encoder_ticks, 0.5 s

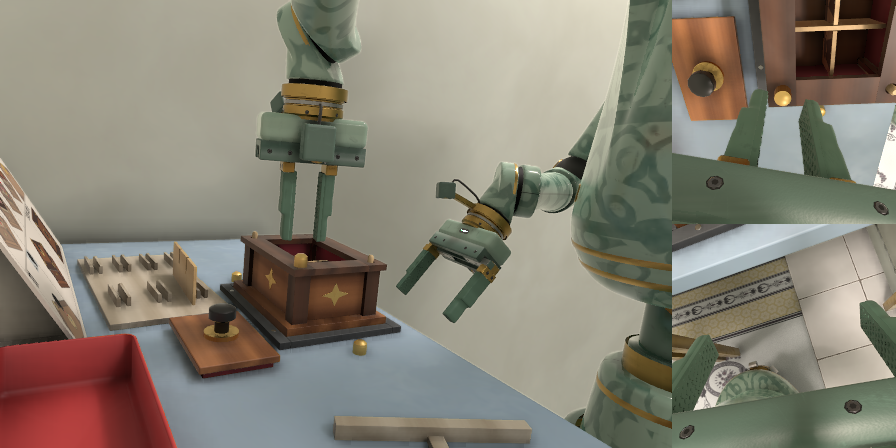R joints 29 19 -80 108 26 -68 51, 315 76 10, 37 52 -77, 81 -59 -1, 110. L joints 84 63 -102 116 101 -87 36, 396 294 123, 0 0 -100, -71 -70 0, 26. Torso joints 376. Base. Camera 100 756 231, 48 -86 -18, -86 -50 9
2377,2264,1138,3273,2341,1280,2626,110,3009,2759,891,3367,3197,1058,2458,26,376,0,0,2048

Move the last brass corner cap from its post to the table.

2377,2264,1138,3272,2341,1280,2626,110,2971,2747,886,3342,3153,1096,2442,26,376,0,0,2048
